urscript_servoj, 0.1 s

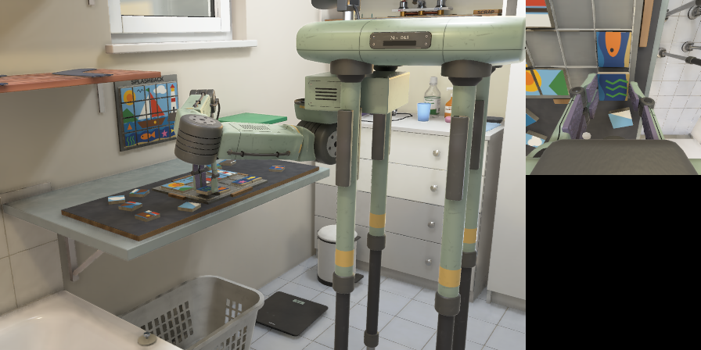R joints -70 97 77 132 -104 -95 37, 572 21 61, 0 0 -100, -99 17 0, 46. Torso joints 618. Base. Camera -276 1239 490, 46 -85 -26, -88 -47 -2
servoj([-1.2286, 1.6958, 1.3466, 2.2987, -1.8173, -1.6503, 0.6465])
rq_move(156)
set_torso([0.618])
set_base([0.000, 0.000, 0.0000])

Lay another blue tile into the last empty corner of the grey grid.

servoj([-1.2263, 1.6905, 1.3562, 2.3022, -1.8070, -1.6459, 0.6428])
rq_move(173)
